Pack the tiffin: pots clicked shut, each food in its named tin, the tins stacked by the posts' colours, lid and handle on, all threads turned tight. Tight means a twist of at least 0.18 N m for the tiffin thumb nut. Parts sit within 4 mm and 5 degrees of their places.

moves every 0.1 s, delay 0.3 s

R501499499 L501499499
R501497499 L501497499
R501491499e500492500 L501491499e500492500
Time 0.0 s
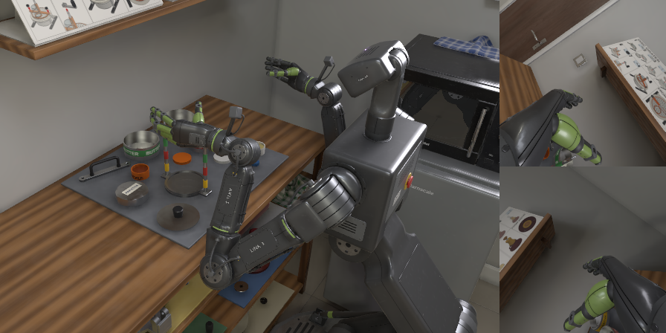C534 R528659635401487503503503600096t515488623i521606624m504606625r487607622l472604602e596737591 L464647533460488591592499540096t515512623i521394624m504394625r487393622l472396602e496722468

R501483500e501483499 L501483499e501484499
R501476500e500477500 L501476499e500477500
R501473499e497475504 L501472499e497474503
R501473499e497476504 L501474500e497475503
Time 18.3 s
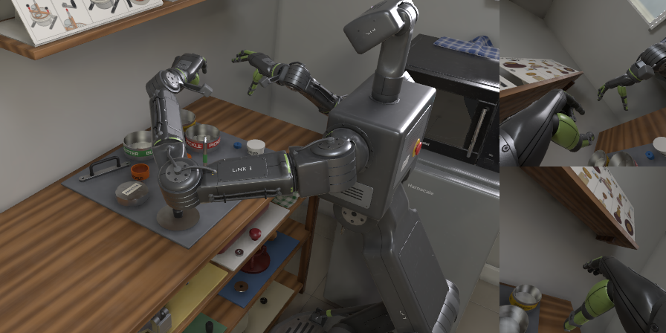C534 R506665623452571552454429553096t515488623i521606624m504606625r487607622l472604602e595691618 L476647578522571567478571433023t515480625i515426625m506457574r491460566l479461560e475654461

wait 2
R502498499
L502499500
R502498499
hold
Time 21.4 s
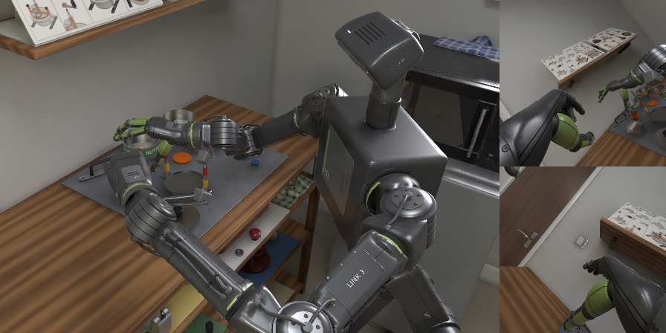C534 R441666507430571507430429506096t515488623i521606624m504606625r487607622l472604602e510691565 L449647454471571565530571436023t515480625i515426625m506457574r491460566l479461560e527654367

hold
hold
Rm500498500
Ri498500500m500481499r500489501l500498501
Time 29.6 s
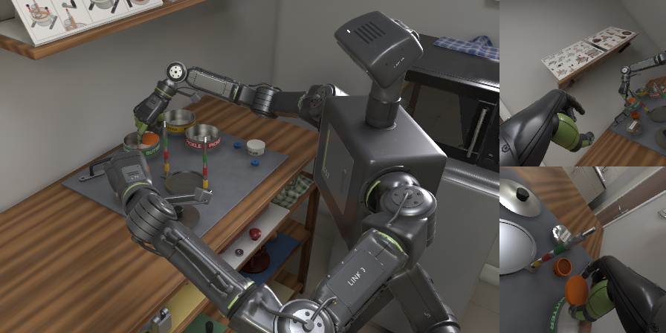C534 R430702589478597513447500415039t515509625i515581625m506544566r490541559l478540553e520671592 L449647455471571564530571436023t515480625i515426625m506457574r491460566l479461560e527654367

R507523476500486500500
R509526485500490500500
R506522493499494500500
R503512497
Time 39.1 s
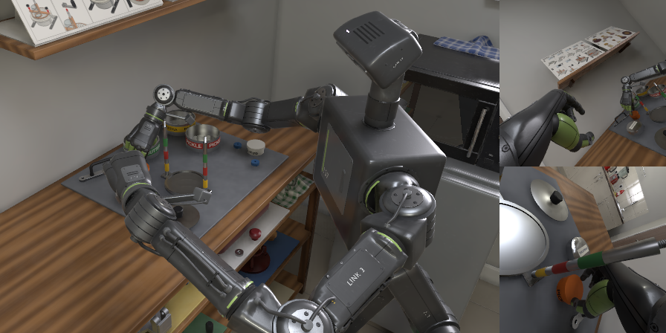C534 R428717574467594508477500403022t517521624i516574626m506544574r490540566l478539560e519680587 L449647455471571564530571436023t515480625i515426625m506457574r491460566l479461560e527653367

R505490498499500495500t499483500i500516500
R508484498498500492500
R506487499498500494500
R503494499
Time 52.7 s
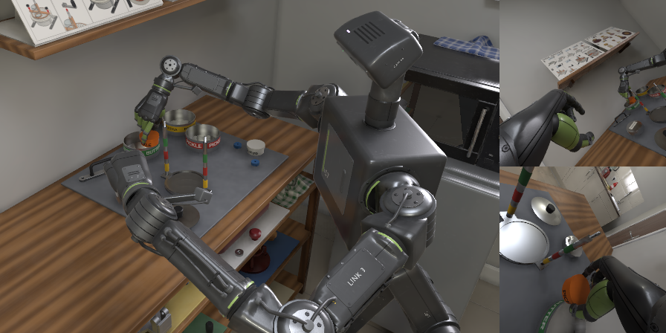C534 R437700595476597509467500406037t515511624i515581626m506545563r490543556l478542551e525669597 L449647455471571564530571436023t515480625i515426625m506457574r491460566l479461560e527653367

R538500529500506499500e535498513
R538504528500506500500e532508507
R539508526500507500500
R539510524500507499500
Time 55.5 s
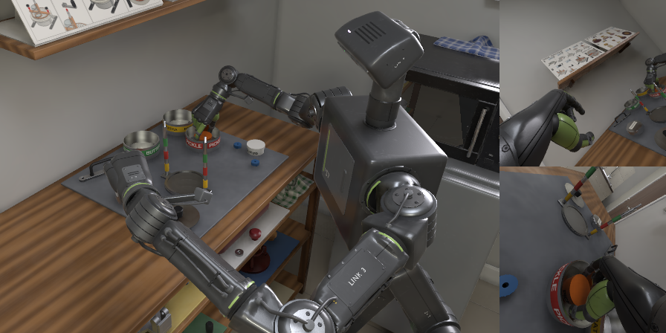C534 R474721624479597513445499416042t515508624i515585626m506545563r490543556l478542551e557682601 L449647455471571564530571436023t515480625i515426625m506457574r491460566l479461560e527654368

Rm500498507r500499505l500499503
Rm500499507r500499503l501498503
Rm500500505r500501505l501499504
Rl501499504
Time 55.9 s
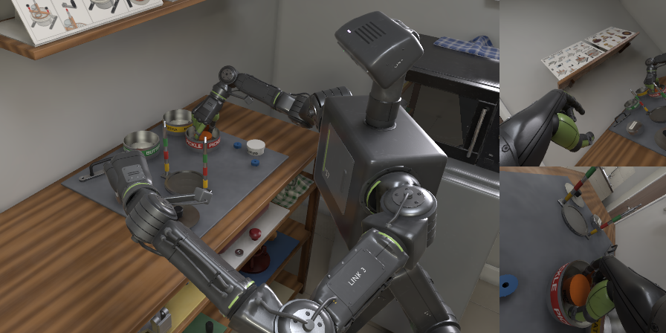C534 R474721624479597513445499416044t515506624i515587626m506543568r490540559l478540554e557682601 L449647455471571564530571436023t515480625i515426625m506457574r491460566l479461560e527654368

Rm500501502r500501503l500500503
Rr500500502
R501493499l500500501
R501486499
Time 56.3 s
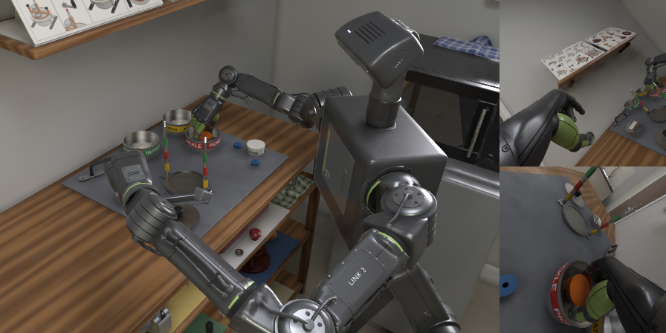C534 R474721624479597513445499416044t515506624i515587626m506543573r490541564l479539558e557682601 L449647455471571564530571436023t515480625i515426625m506457574r491460566l479461560e527654368

R501479500r500499501
R502475497500501500500t500497500i500503500
R502474481499506499500
R504477464498512497500
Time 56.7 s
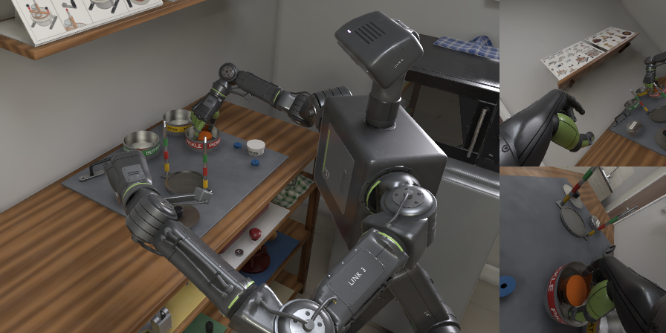C534 R474716624479597513445499416045t515506624i515587626m506544574r490541565l478539559e557680602 L449647455471571564530571436023t515480625i515426625m506457574r491460566l479461560e527654368

R510486454497516496500e522515492
R516494451496518497500e526519488
R527500457496518497500
R537503468496518497500
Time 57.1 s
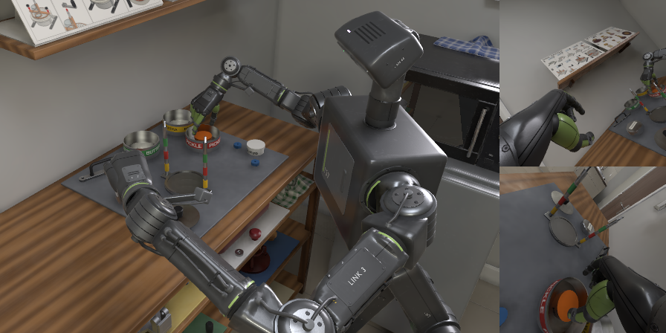C534 R477707609486598514430500428049t515503624i515590626m506544574r490540566l478539559e563683600 L449647455471571564530571436023t515480625i515426625m506457574r491460566l479461560e527654368

R545505485495518497500
R549504501495517497500
R548504514495517497500
R545503522495518497500
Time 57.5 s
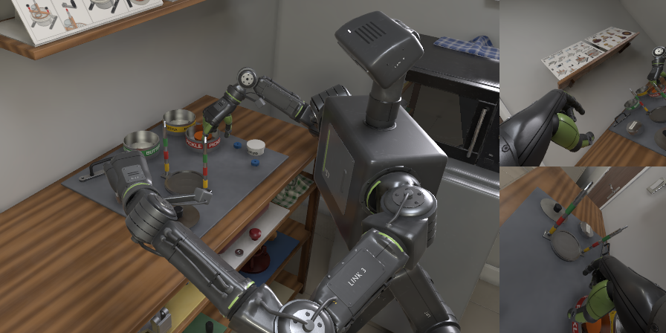C534 R491708598492599511415499447049t515503624i515590626m506544574r490540566l478539559e578693592 L449647455471571564530571436023t515480625i515426625m506457574r491460566l479461560e527654368

R542502527495518497500
R539502529495517498500
R532503527496514499500
R523505521497511499500
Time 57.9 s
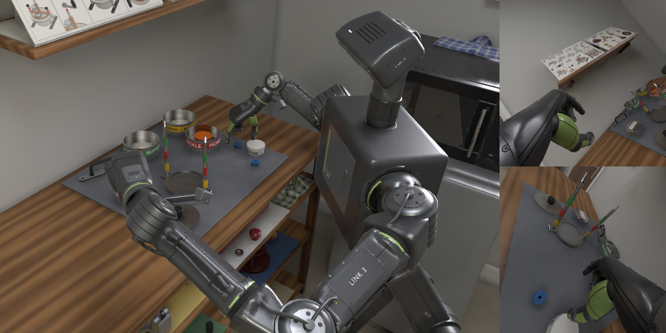C534 R510710606498600505404499472049t515503624i515590626m506544574r490540566l478539559e592696583 L449647455471571564530571436023t515480625i515426625m506457574r491460566l479461560e527654368

R512503511
R504500503500502499500
hold
hold
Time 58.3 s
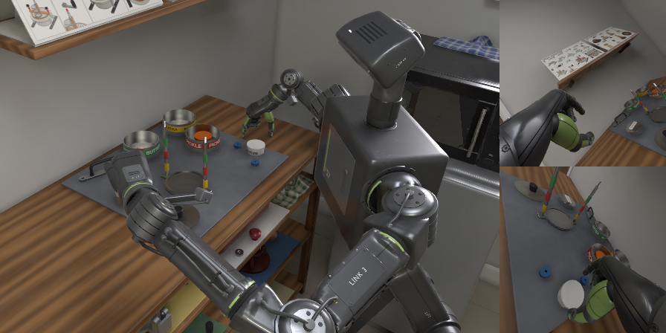C534 R521712615499600500401499488049t515503624i515590626m506544574r490540566l478539559e597696580 L449646455471571564530571436023t515480625i515426625m506457574r491460566l479461560e527654368

hold
hold
R499506500
R498514501
R498518501
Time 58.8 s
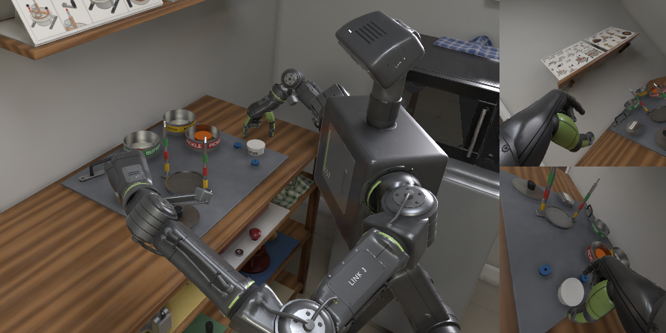C534 R521712615500600500401500488049t515503624i515590626m506544574r490540566l478539559e597696580 L449647455471571564530571436023t515480625i515426625m506457574r491460566l479461560e527654368

R499518501t500506500i500496500
R499514500t500512500i500489500
R500508499
R501503499t500509500i500495500
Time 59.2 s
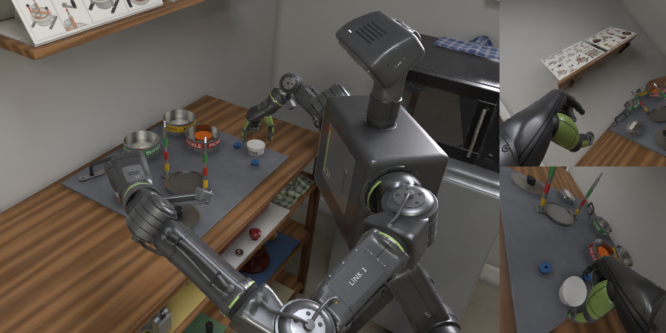C534 R520720616500600500401500488048t515504624i515590626m506544574r490540566l478539559e597698578 L449647455471571564530571436023t515480625i515426625m506457574r491460566l479461560e527654368

Rt501504500
Rt501510500i501490500m500500497r500500497l501501498
Rt502515499i502485499
Rm500500497r500500497l501501497
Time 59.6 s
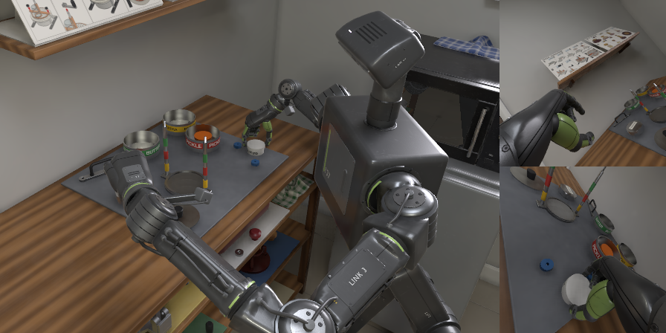C534 R520722616500600500401500488039t514510625i515585626m506544574r490540566l478539559e597699577 L449646455471571564530571436023t515480625i515426625m506457574r491460566l479461560e527654368

Rt501516498i501484498m500500497r500500497
R501500499m500500497l500500498
R501497499m500500497r500500497l500500498
R501493499m500500497r500500497l500500498
R501487499
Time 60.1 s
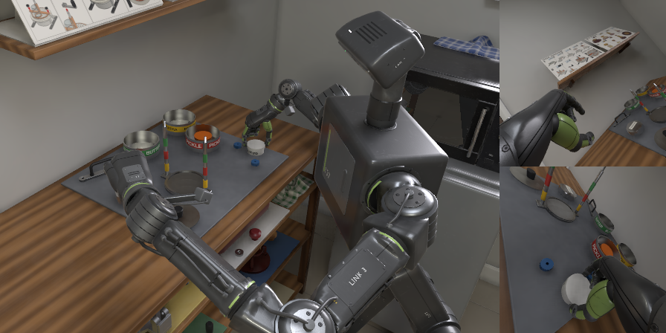C534 R519722616500600500401500488038t514510624i514584625m506544569r490540561l479540556e597699577 L449647455471571564530571436023t515480625i515426625m506457574r491460566l479461560e527654368

R501482499m500500497r500501497l500501498
R500479499
R500480499m500500497l500501498
R501487499
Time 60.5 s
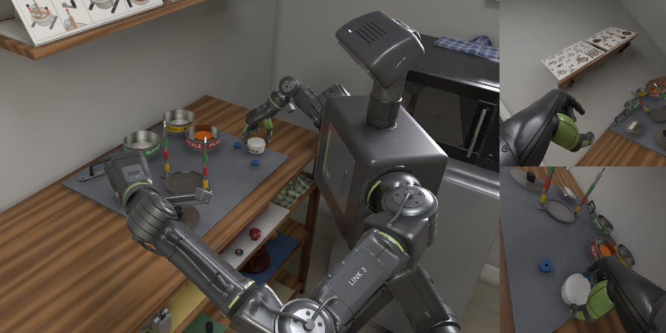C534 R520717616500600500401500488038t514511624i514584625m506544566r490540558l479540554e597698579 L449647455471571564530571436023t515480625i515426625m506457574r491460566l479461560e527654368

R501494499m500501498r499501499l500501498
hold
hold
R490492498500501500500
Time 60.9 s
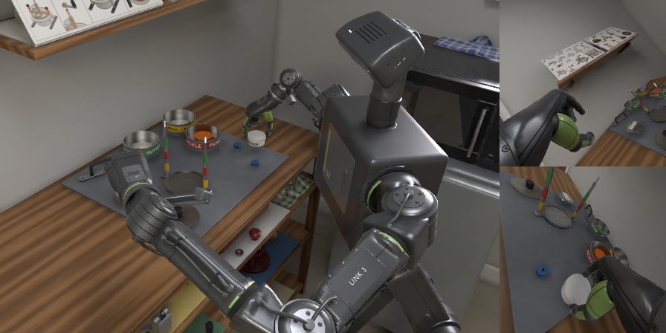C534 R520712616500600500401500488038t514511624i514584625m506544563r490541557l478541551e596696581 L449647455471571564530571436023t515480625i515426625m506457574r491460566l479461560e527654368

R478485496500502500500
R465482494500504501500
R457482493500506501500
R452482493501508500500
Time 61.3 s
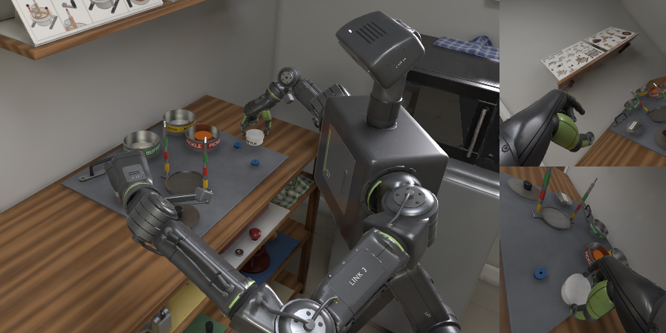C534 R515709615500600500401500490038t514511624i514584625m506545562r490542556l478542551e593695584 L449646455471571564530571436023t515480625i515426625m506457574r491460566l479461560e527654368

R451484493500509500500
R450486493500510501500
R450489494500510501500
R450491495500511501500
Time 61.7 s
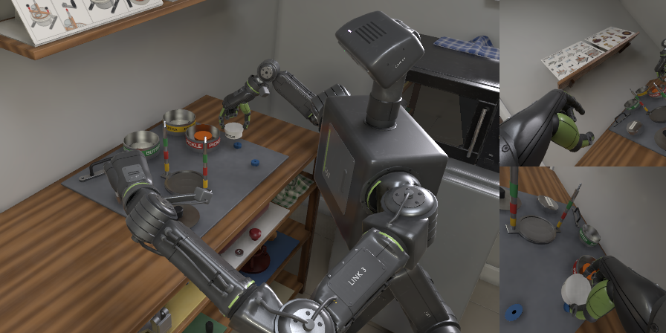C534 R494703613500600500400500501038t514511624i514584625m506545562r490542556l478542551e580691593 L449647455471571564530571436023t515480625i515426625m506457574r491460566l479461560e527654368

R450492495500512501500
R449494494500513501500
R449496495500514502500
R452498496500514502500
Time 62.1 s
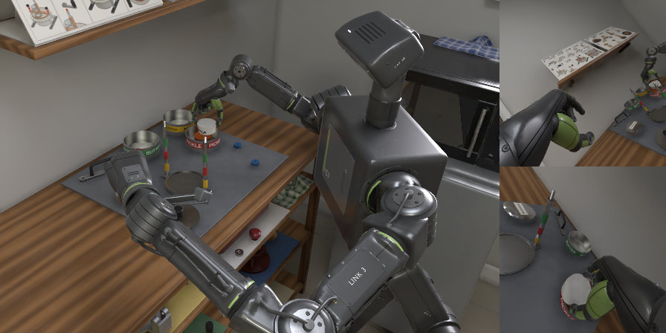C534 R469699611500600500402500520038t514511624i514584625m506545562r490542556l478542551e564683600 L449647455471571564530571436023t515480625i515426625m506457574r491460566l479461560e527654368

R455499496500514501500
R458501497500514501500e460482498
R461503499500514501500e459499488
R461505498500514501500e454514476
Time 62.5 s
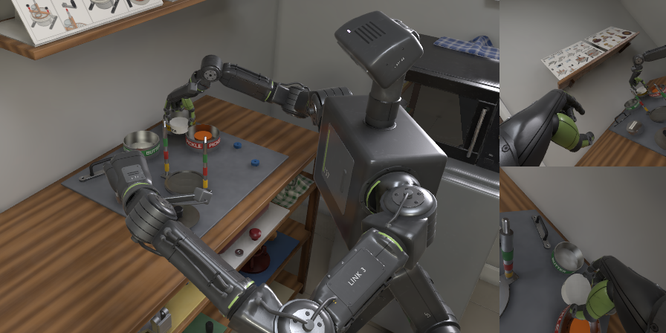C534 R448699610500600500408500540038t514511624i514584625m506545562r490542556l478542551e547671604 L449647455471571564530571436023t515480625i515426625m506457574r491460566l479461560e527654368

R460507497500515501500
R460510496500515501500
R468512496501513501500
R479511496501509501500
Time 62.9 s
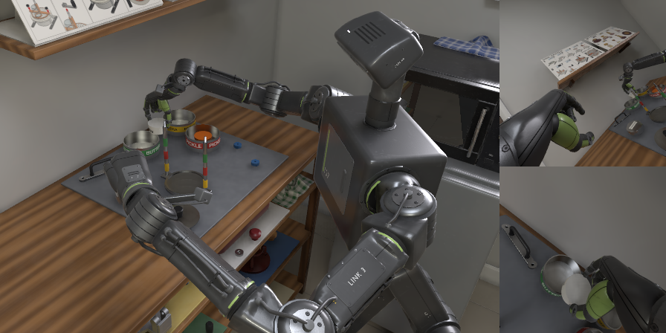C534 R431702610499600500420500559038t514511624i514584625m506545562r490542556l478542551e528674596 L449647455471571564530571436023t515480625i515426625m506457574r491460566l479461560e527653368

R491506497500505501500
hold
R501499498
hold
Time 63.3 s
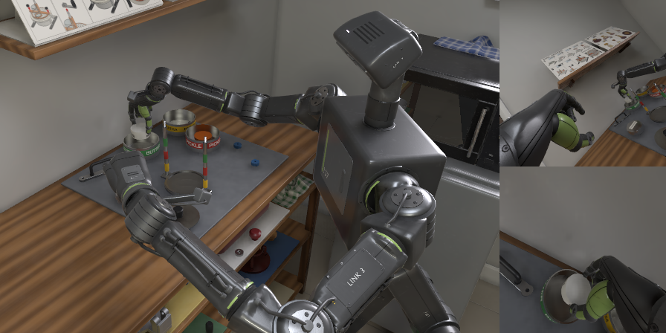C534 R423706609499600501427499568038t514511624i514584625m506545562r490542556l478542551e517675588 L449647455471571564530571436023t515480625i515426625m506457574r491460566l479461560e527653367

hold
hold
hold
hold
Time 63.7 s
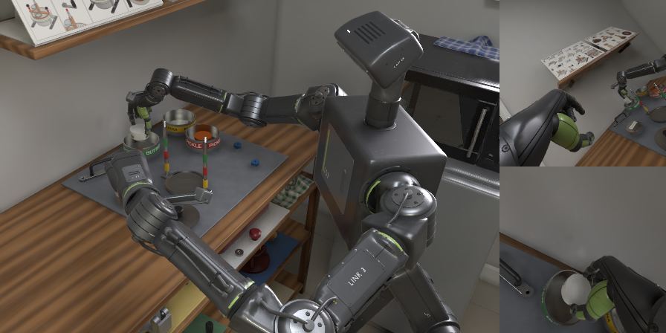C534 R423706609498600500427498569038t514511624i514584625m506545562r490542556l478542551e517675587 L449647455471571564530571436023t515480625i515426625m506457574r491460566l479461560e527653367

R503505500t500516498i503484499r500501500
R504514500
R503522500
R502524499
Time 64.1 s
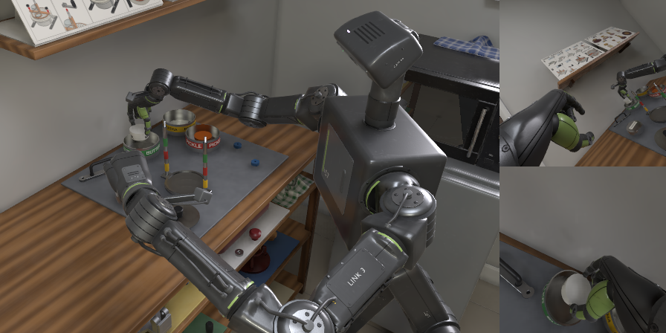C534 R423707609498600501427498568038t514511624i515584625m506545562r490542556l478542551e517676587 L449647455471571564530571436023t515480625i515426625m506457574r491460566l479461560e527653367

R502520499
R502513500
R502507500
R501504499t502512499i500488499
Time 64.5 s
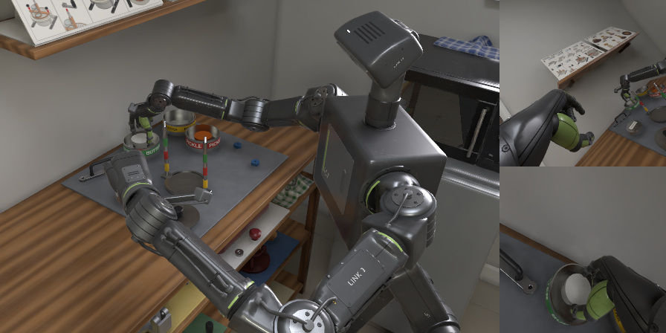C534 R423717609499600500427499568038t513511624i516584625m506545562r490543556l478542550e519679587 L449647455471571564530571436023t515480625i515426625m506457574r491460566l479461560e527653367

Rt501504500i500496500
Rt500499500i500501500
Rt500497500i501503500
Rt500495500i501504500
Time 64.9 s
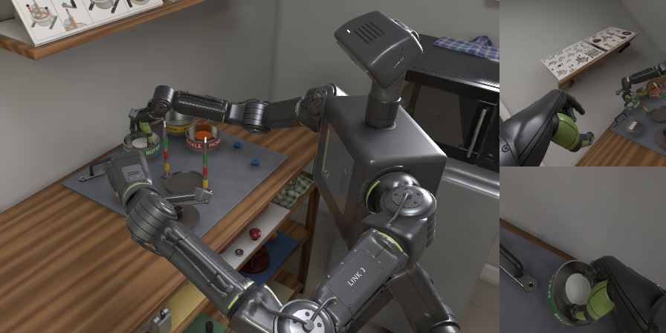C534 R423720610498600500427498568039t514510624i516585625m506545562r490543556l478542550e519680586 L449647455471571564530571436023t515480625i515426625m506457574r491460566l479461560e527653367

hold
Rt500497500i499502500m500499502r500499502l500499501
Rt501499500m500499506l500499503
Rm500500507r500498506l501498506
Ri499500500m500500506r500499504l501499504
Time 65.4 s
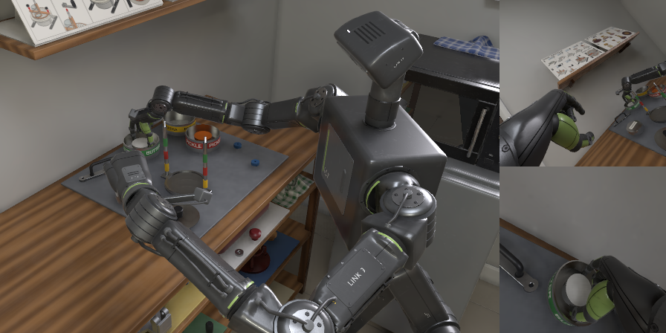C534 R423720609498600500427499568046t514506624i517589625m506545562r490543556l478542550e519680586 L449647455471571564530571436023t515480625i515426625m506457574r491460566l479461560e527653367

Rm500500506
Rr500500502l500500502
Rm500500503
Rr500500502
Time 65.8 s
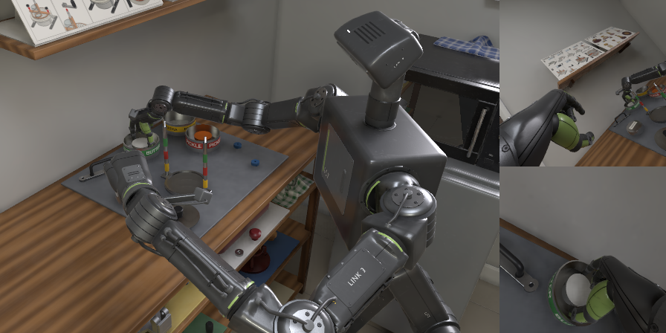C534 R423720609498600500427499568046t514505624i516589625m506544570r490541561l478540556e519680586 L449647455471571564530571436023t515480625i515426625m506457574r491460566l479461560e527653367

Rm500500501r500500502l500500502
Rr500500502
R502498500r500500502
hold
Rl501499501
hold
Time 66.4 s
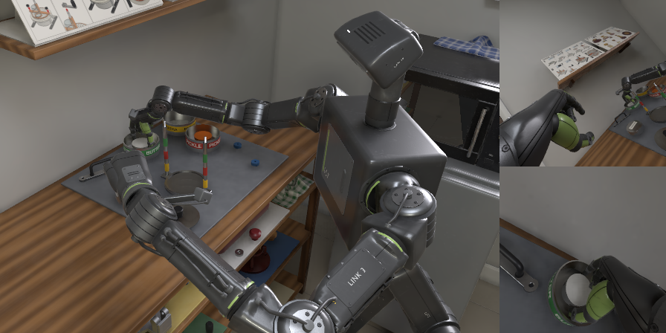C534 R423720609498600500427499568046t514505624i515589625m506544574r490541565l478540559e519680586 L449647455471571564530571436023t515480625i515426625m506457574r491460566l479461560e527653367

hold
R501492499
R501486499
R502479499
R500474497500499501500
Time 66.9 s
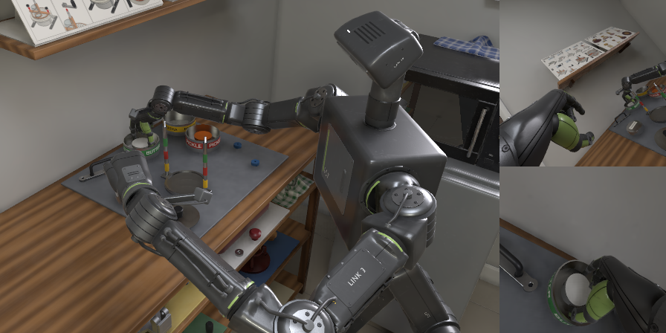C534 R423719610498600500427499568046t514505624i515589625m506544574r490541566l479539560e519680586 L449647455471571564530571436023t515480625i515426625m506457574r491460566l479461560e527653367

R492470488503493503500
R484468478506488506500
R482467470506485508500
R486466468506484509500
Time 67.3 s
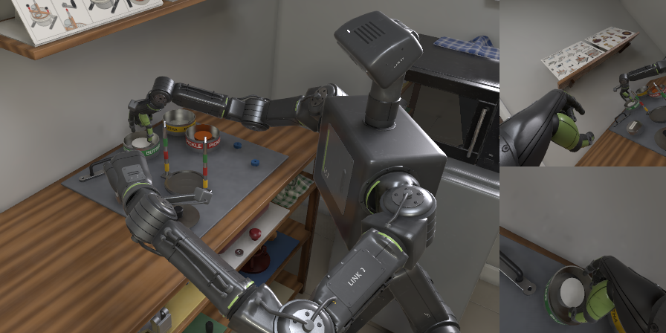C534 R422709608496600502424496565046t514505624i515589625m506544574r490541566l479539560e518677587 L449647455471571564530571436023t515480625i515426625m506457574r491460566l479461560e527653367

R492464468505484509500
R497462468504485509500
R503461468504485510500
R508461468504484510500
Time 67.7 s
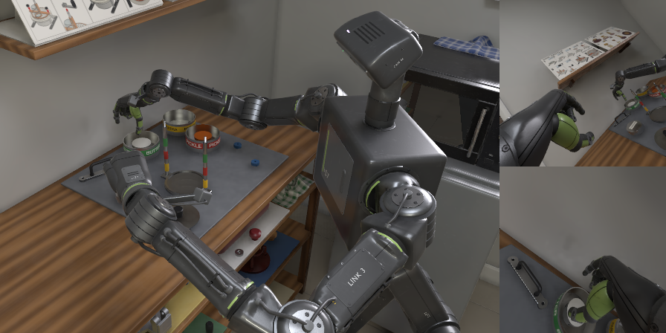C534 R415695595483598509413481545046t514505624i515589625m506544574r490541566l479539560e517677587 L449647455471571564530571436023t515480625i515426625m506457574r491460566l479461560e527653367

R514462470503484510500e513493514
R519463472502484510500
R523466475501484510500
R526467477501484510500
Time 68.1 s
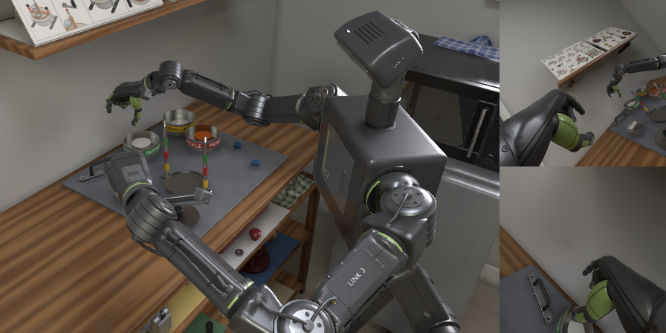C534 R416678581466594508409465522046t514505624i515589625m506544574r490541566l479539560e521675592 L449647455471571564530571436023t515480625i515426625m506457574r491460566l479461560e527653367

R528470479500484510500
R530472481499484510500
R532473484499485509500
R533475485499484509500
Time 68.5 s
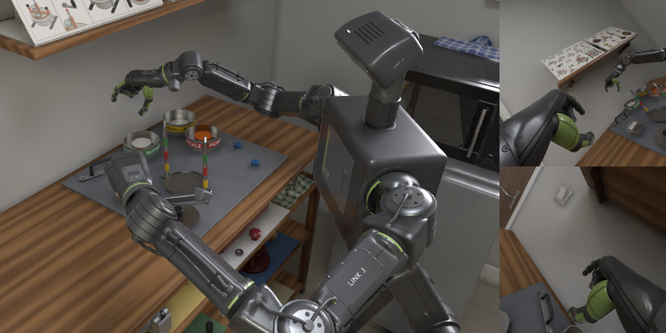C534 R426664571451587500413451500046t514505624i515589625m506544574r490541566l479539560e532671599 L449647455471571564530571436023t515480625i515426625m506457574r491460566l479461560e527653368

R534478487498484510500
R535480489497484510500
R535482491497485509500
R533485493497486508500
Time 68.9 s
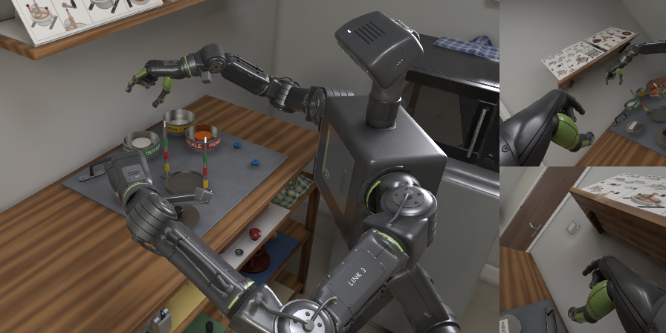C534 R440653563441579486423439481046t514505624i515589625m506544574r490541566l479539560e544672603 L449647455471571564530571436023t515480625i515426625m506457574r491460566l479461560e527654368

R521492496498491505500
R508497499
hold
hold
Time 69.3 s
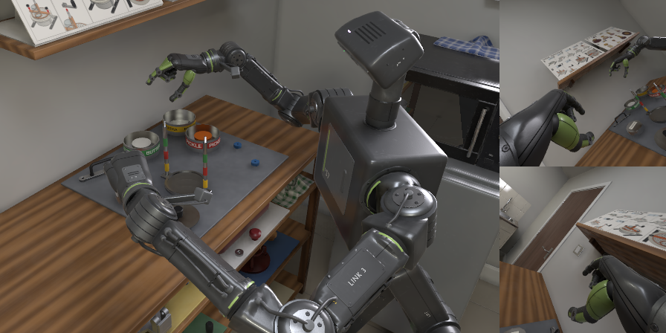C534 R452647560436571471436430470046t514505624i515589625m506544574r490541566l479539560e550681600 L449647455471571564530571436023t515480625i515426625m506457574r491460566l479461560e527654368

hold
hold
B501504496
B503516486
